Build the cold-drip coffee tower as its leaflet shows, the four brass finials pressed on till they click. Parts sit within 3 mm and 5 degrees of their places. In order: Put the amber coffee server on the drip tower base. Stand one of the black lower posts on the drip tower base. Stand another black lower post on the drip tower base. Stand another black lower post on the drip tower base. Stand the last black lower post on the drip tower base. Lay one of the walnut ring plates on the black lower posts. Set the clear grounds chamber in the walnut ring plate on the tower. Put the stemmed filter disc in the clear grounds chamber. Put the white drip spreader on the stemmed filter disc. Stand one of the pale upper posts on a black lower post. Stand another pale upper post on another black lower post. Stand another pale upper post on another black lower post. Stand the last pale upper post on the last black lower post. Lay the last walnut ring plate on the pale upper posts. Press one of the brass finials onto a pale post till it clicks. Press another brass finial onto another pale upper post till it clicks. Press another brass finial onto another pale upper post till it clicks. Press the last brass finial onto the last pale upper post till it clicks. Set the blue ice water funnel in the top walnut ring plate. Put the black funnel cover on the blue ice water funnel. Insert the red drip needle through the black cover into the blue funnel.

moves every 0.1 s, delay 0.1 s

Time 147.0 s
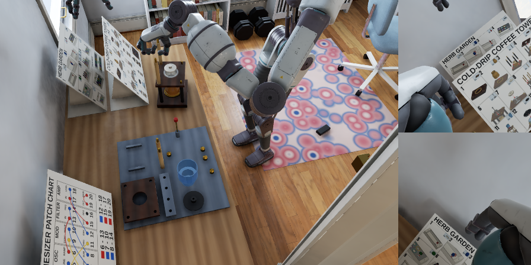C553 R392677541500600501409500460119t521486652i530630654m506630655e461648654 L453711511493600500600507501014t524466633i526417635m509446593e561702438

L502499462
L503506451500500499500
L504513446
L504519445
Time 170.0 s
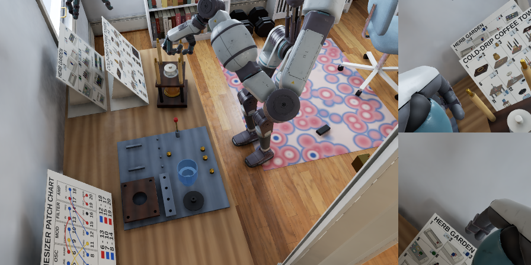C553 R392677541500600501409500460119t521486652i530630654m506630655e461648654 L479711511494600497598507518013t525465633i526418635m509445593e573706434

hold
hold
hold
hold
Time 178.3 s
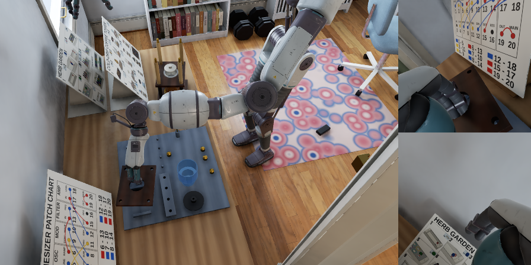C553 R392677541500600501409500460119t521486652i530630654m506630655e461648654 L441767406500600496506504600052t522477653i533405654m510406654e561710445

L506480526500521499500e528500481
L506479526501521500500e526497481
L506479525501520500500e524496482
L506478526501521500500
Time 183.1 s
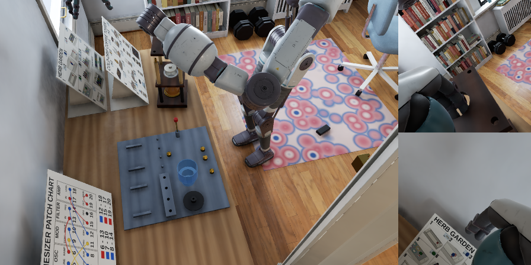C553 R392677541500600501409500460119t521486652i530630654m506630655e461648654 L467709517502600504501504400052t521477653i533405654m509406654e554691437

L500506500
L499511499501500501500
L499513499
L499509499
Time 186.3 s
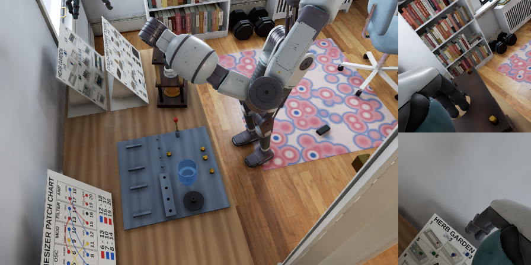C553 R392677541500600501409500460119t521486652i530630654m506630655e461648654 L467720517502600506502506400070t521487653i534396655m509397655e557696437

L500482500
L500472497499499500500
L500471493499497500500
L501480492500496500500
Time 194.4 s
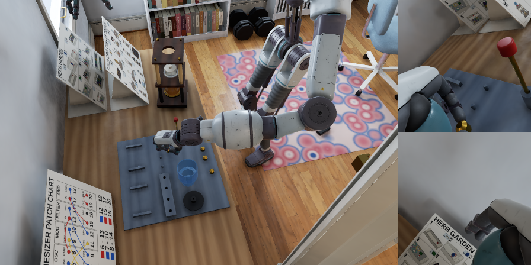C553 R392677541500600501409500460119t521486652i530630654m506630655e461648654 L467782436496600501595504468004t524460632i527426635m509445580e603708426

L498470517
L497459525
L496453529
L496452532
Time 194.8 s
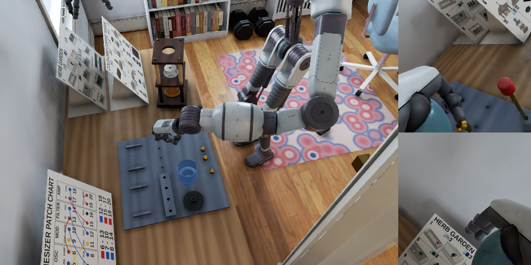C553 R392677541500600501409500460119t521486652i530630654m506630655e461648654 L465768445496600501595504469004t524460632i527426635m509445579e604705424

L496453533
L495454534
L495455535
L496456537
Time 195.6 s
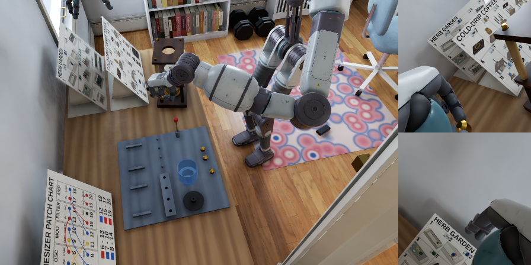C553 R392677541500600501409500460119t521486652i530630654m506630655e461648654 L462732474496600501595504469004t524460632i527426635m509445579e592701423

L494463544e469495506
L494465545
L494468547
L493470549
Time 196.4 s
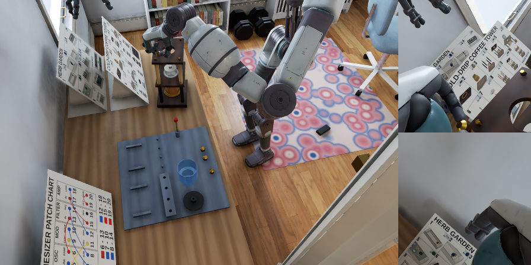C553 R392677541500600501409500460119t521486652i530630654m506630655e461648654 L457708513496600502595504469004t524460632i527426635m509445579e563699435

L492494556
L492499556
L493505552
L494509546e476506526
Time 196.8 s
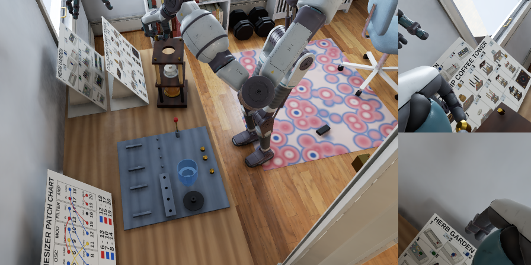C553 R392677541500600501409501460119t521486652i530630654m506630655e461648654 L454707536497600502595504468004t524460632i527426635m509445579e549702448

L495510535500500501500
L496509524
L498506514
hold
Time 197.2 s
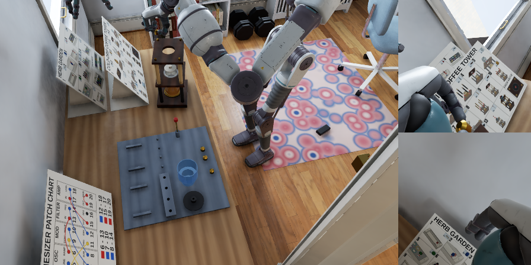C553 R392677541500600501409500460119t521486652i530630654m506630655e461648654 L452711547496600501595504468004t524460632i527426635m509445579e544704454

L500501501
hold
Lt503485494i503516492m500499499
L500501500
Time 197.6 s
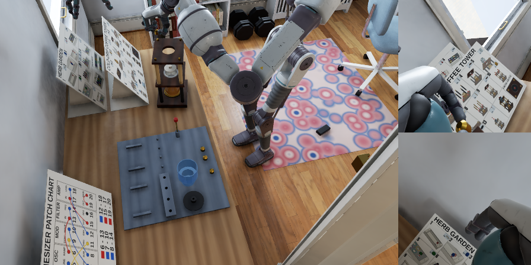C553 R392677541500600501409500460119t521486652i530630654m506630655e461648654 L452711547496600502595504468004t524460632i528426635m509445579e544704454

L500509499500500501500
L501518499
L501519498
L500512499
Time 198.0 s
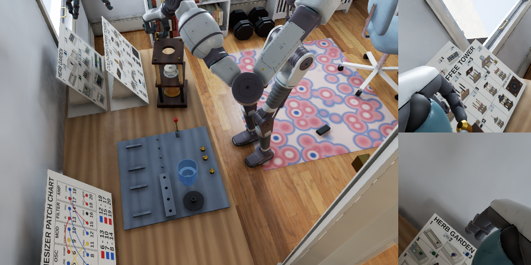C553 R392678541500600501409500460119t521486652i530630654m506630655e461649654 L453717547495600501595505468004t524460633i529426635m509444579e547707454

L499507500500500501500
L500507501
L501506501
hold
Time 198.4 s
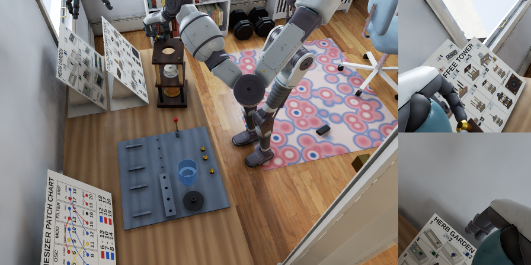C553 R392677541500600501409500460119t521486652i530630654m506630655e461648654 L452719547494600501595506468004t524460633i529426635m509444579e548708454

hold
hold
L500502500
L500506500
L500508500t504484493
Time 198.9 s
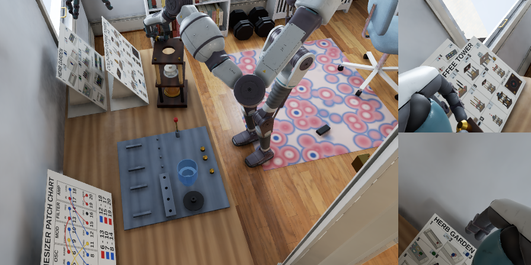C553 R392677541500600501409500460119t521486652i530630654m506630655e461648654 L452720547494600502595506468005t524460633i529426635m509444579e549709454

L500510500
L500512500
L500513499
Lt501484493
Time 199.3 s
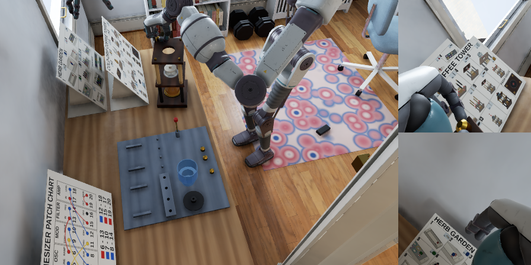C553 R392677541500600501409500460119t521486652i530630654m506630655e461648654 L452721547494600502595507468005t525460632i529426634m509444579e549709454

L500511499
L499506500
L499500500
L500495500
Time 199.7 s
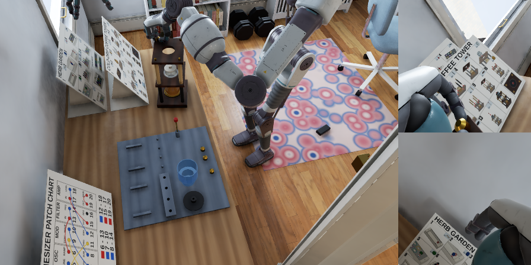C553 R392678541500600501409501460119t521486652i530630654m506630655e461649654 L452721547494600502595506468004t524459632i529426635m509444579e549709454

L500492500
hold
L500496500
hold
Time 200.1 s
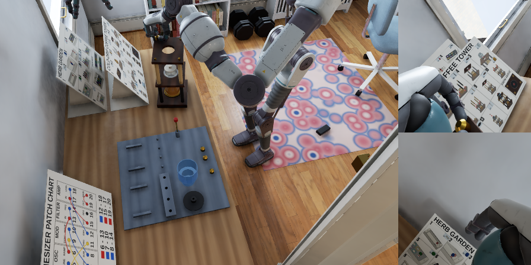C553 R392677541500600501409500460119t521486652i530630654m506630655e461648654 L452719547494600502595506468004t523460632i529426635m509444579e548708454

hold
hold
L500503500
L500506500t502488495i501512494
Lt501496498i500504498
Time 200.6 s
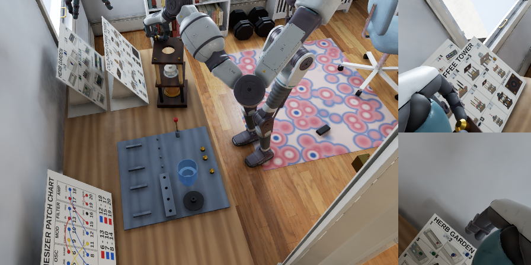C553 R392677541500600501409500460119t521486652i530630654m506630655e461648654 L452720547494600501595506468004t523460632i529426635m509444579e549709454

L500502500t500501500i499500500
Li500499500
Lt500501500
Li500499500
Lt500503500i500497500
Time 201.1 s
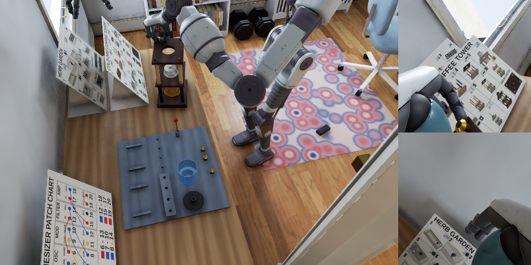C553 R392677541500600501409500460119t521486652i530630654m506630655e461648654 L452721547494600501595506468007t523462632i529424636m509444579e549709455

Lt501507501i499492500m500501504
Li498493499m500502508
Lt501503500i498496499m500502509
Lt500499500m500501509
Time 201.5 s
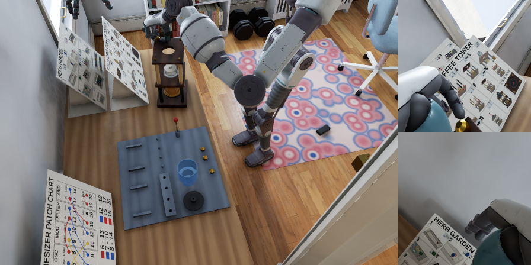C553 R392677541500600501409500460119t521486652i530630654m506630655e461648654 L452721547494600501595506468016t524468633i527417635m509446586e549709455

Lm500500506
L500499500i499500500m500499504
hold
hold
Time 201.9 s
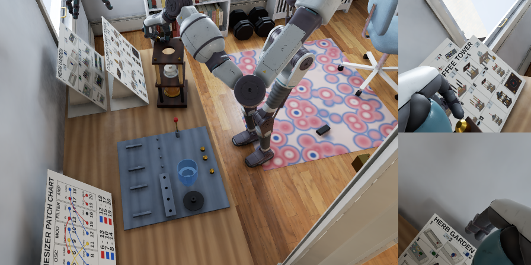C553 R392677541500600501409500460119t521486652i530630654m506630655e461648654 L452720547494600501595506468015t524466633i526417635m509446592e549709454

Lm500500501
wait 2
L500487500
L501474500t501502500i500499500
L502463497500499500500e487481496
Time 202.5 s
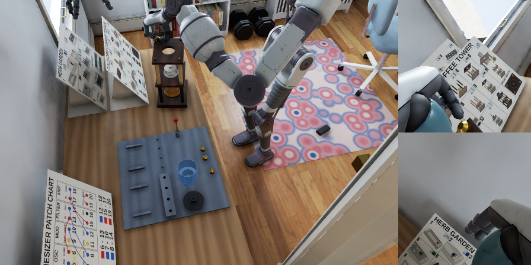C553 R392677541500600501409500460119t521486652i530630654m506630655e461648654 L452715547494600502595506468015t524466633i526417635m509446593e547707454

L504465493500498499500t500501500e490481493
L509471481500495499500
L515481470500492500500
L521494457500489500500
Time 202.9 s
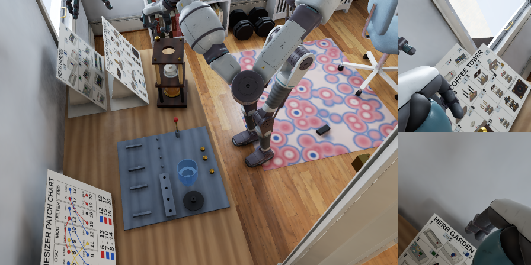C553 R392678541500600501409500460119t521486652i530630654m506630655e461648654 L456704540494600501597506475016t524467633i526416635m509446593e547701450

L525501450500487499500
L526509447500486499500
L526513448499486499500
L525518449499487499500e547502472
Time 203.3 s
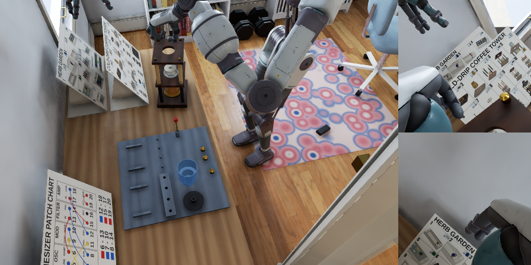C553 R392677541500600501409500460119t521486652i530630654m506630655e461648654 L465706519494600501600506493016t524467633i526416635m509446593e563703438

L525520449499487499500e549501473
L524523449500487499500e551502476
L524525451500487499500e551502480
L524527452500487500500e551500482
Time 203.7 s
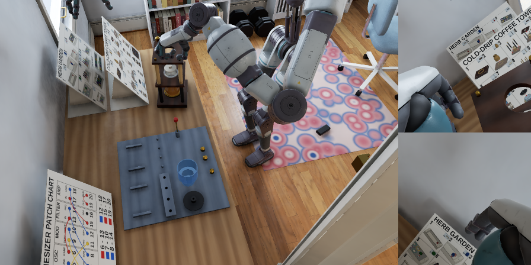C553 R392678541500600501409500460119t521486652i530630654m506630655e461649654 L475715499495600500599505511016t524467633i526416635m509446593e583704428

L523527453499487500500
L523531454499488499500
L522530454499488499500
L522532454500488500500
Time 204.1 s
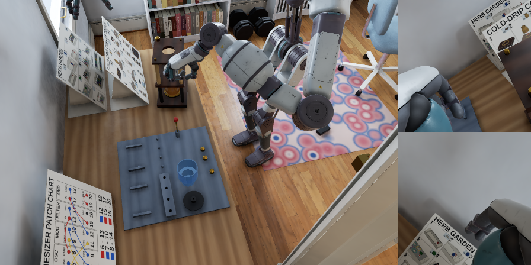C553 R392677541500600501409500460119t521486652i530630654m506630655e461648654 L484727480496600499596504528016t524467633i526416635m509446593e603703422

L522534456500488500500
L521536456500489500500
L520536457499489500500e539490494
L520538458499489500500
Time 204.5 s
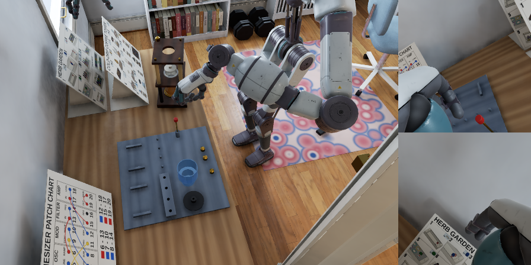C553 R392677541500600501409500460119t521486652i530630654m506630655e461649654 L493741462496600498590504542016t524467633i526416635m509446593e621701420

L520539460500489500500
L519542461500489500500
L518543462500490500500
L517544464499491500500
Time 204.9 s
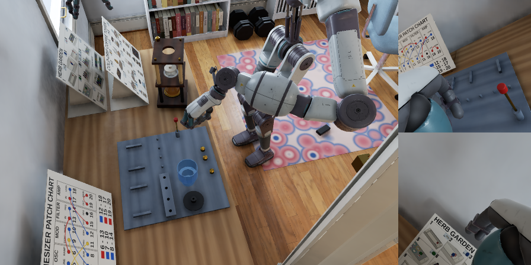C553 R392677541500600501409500460119t521486652i530630654m506630655e461648654 L500757446497600498583504555016t524467633i526416635m509446593e633699419

L517544466499491500500e518499503
L515541470500492500500
L511535475500493501500
L508528483500495500500
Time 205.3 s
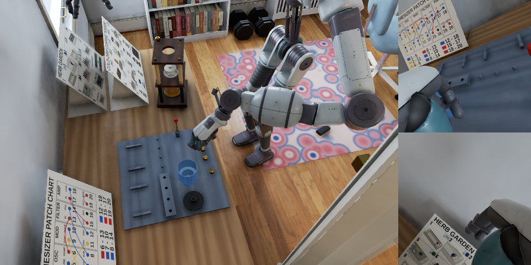C553 R392677541500600501409500460119t521486652i530630654m506630655e461648654 L506774434497600498577503564016t524467633i526416635m509446593e639699421

L505519489499497500500
L502509494
hold
hold
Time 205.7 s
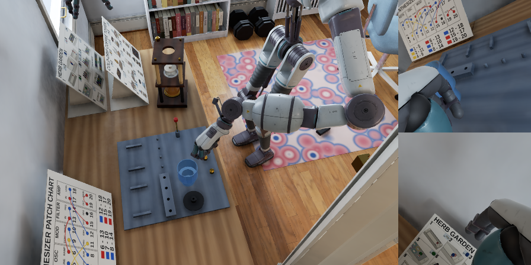C553 R392677541500600501409500460119t521486652i530630654m506630655e461648654 L508779431497600497575504566016t524467633i526416635m509446593e640700422

hold
L501507500
L500515500
L500520500
L500519500
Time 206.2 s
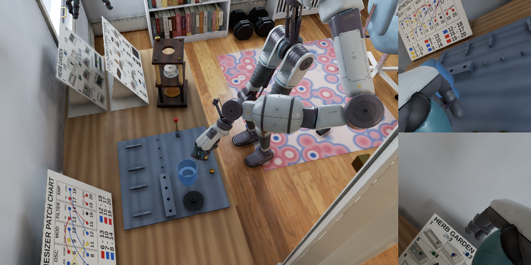C553 R392677541500600501409500460119t521486652i530630654m506630655e461648654 L508783431498600497575504566016t524467633i526416635m509446593e639703423

L500518501
L501517500t500498500i500501500
L500513500t500495500i500504500
L500508500
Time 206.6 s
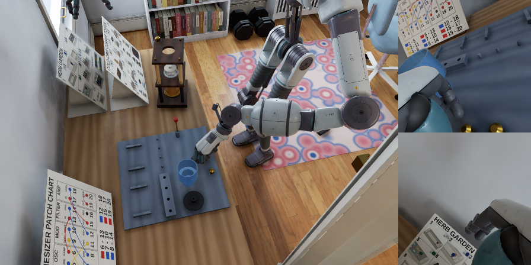C553 R392677541500600501409500460119t521486652i530630654m506630655e461648654 L508790431498600497575504566015t524467633i526416635m509446593e639706425

L500504500i500504500
L500501500i500504500e499498498
Lt500499500i500504500
Lt500499500i501504500
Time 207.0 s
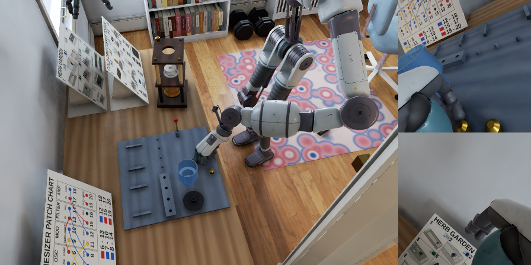C553 R392677541500600501409500460119t521486652i530630654m506630655e461648654 L508791431498600497575504566008t524462633i526422635m509446593e639706425

Lt500498500i500504500
Lt500501500i500500501
Lt501495498i501505498m500500498
Lt501489494i502510494m500501496
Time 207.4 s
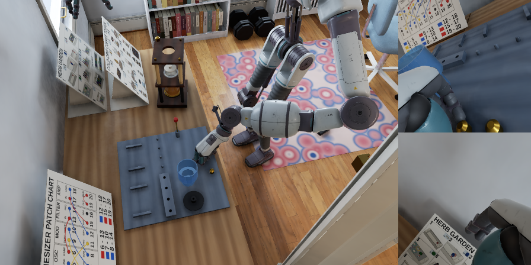C553 R392677541500600501409500460119t521486652i530630654m506630655e461648654 L508791431497600497575504566007t524462633i526424636m509446593e639706425

L500498500t502484492i503515491
L500494500t502485493i503513493m500500496
L500486500t502485494i503515493m500500496
L500481500m500500496
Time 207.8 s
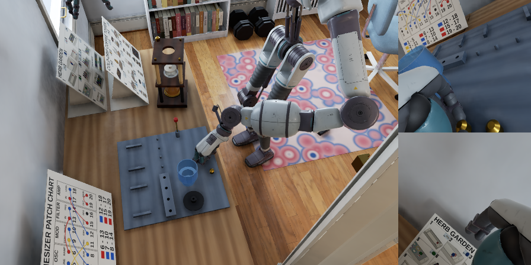C553 R392677541500600501409500460119t521486652i530630654m506630655e461648654 L508790431497600497575504566004t524460632i528426634m509446588e639705424

L500480500t502485494m500500496
L500485500m500500496
L500492500
Lm500500496
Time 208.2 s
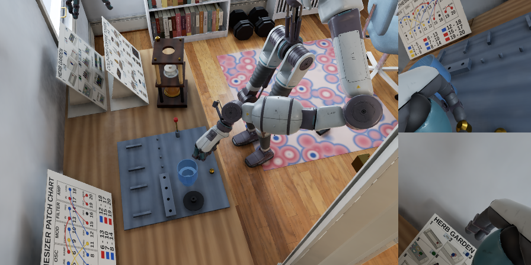C553 R392677541500600501409500460119t521486652i530630654m506630655e461648654 L508783431497600497575504566003t524460632i528426635m509446583e639702423

hold
hold
L495491508500501500500m500498499
L490481517500502500500
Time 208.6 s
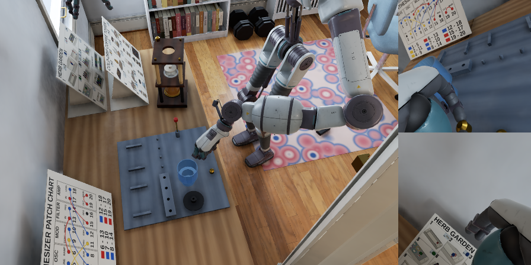C553 R392677541500600501409500460119t521486652i530630654m506630655e461648654 L508782431498600497575504566003t524460632i528426635m509446580e639702423

L483469526500504500500
L479462530500505500500e481501497
L477457533500505500500e476502497
L477456533500505500500
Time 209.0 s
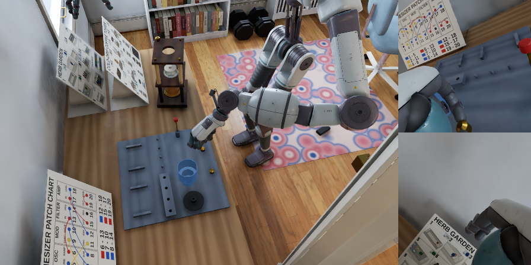C553 R392677541500600501409500460119t521486652i530630654m506630655e461648654 L501770441497600497578504562004t524460632i528426635m509444579e632703422

L477457534500506500500
L477457533500506500500
L477457534500506500500
L477458534500505499500e461505503
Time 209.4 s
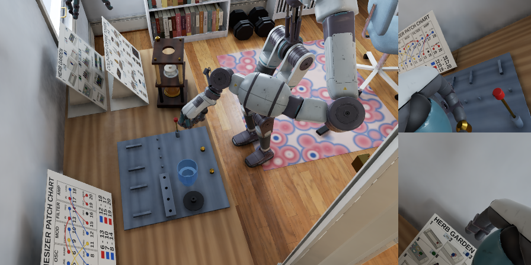C553 R392677541500600501409500460119t521486652i530630654m506630655e461648654 L492752455496600497583505556004t524460632i528426635m509444579e620706423

L476458535500506499500e457504504
L476459535500506500500e455503506
L476461537500506500500e454504508
L475461537500506500500t504485493m500500499e451502510
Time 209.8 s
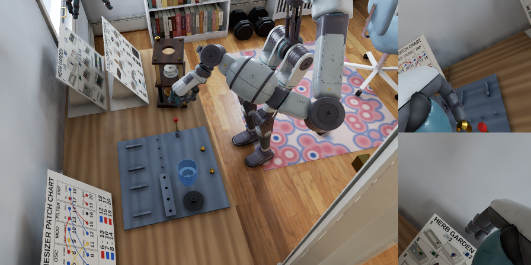C553 R392678541500600501409501460119t521486652i530630654m506630655e461649654 L482736469496600497587505549004t524460632i528426635m509444579e603708425

L474462538500506500500e448500513
L474464539500506500500
L473467540500506500500
L471469541500507500500
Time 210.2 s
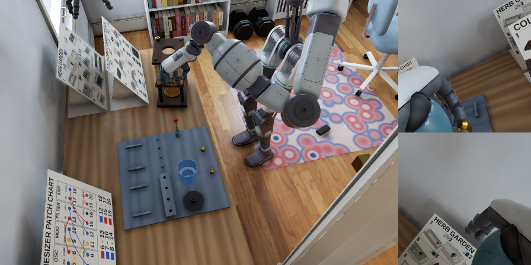C553 R392677541500600501409500460119t521486652i530630654m506630655e461648654 L472721485496600497591505542004t525460632i528426635m509444578e582708431

L470473543500507500500
L470479544500507500500e449494523
L472488541500506500500e457495522
L475495536500506500500
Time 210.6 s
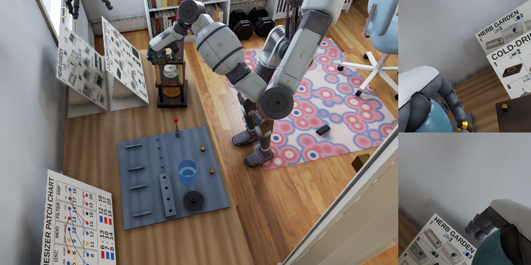C553 R392677541500600501409501460119t521486652i530630654m506630655e461649654 L460711502496600497594505533004t525460632i528426635m509444578e562706441

L482500527500505501500
L488503517500503501500
L495503508
hold
